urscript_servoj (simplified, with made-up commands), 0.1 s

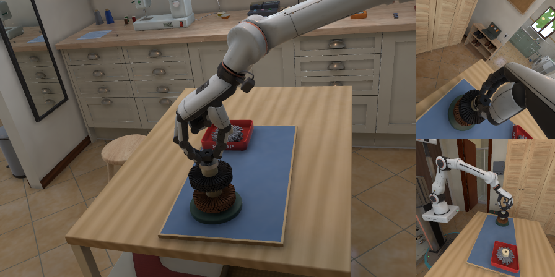R joints 6 23 86 0 41 -28, 761 -32 1045, 0 0 -100, 100 8 -1, 28, tips 22 43 176, 35 89 177, 8 94 177, -15 60 80, -31 59 72. Torso joints 503. Camera 558 783 1558, 20 -85 -49, -98 -15 -14
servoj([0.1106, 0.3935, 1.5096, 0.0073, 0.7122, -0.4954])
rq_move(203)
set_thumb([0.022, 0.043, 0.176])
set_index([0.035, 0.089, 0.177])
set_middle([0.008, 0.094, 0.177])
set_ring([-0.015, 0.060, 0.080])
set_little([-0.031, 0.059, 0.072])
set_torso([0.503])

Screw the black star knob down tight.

servoj([0.0653, 0.3795, 1.5279, -0.2385, 0.6830, -0.0908])
rq_move(231)
set_thumb([0.023, 0.070, 0.167])
set_index([0.032, 0.077, 0.173])
set_middle([0.008, 0.079, 0.172])
set_little([-0.030, 0.059, 0.073])
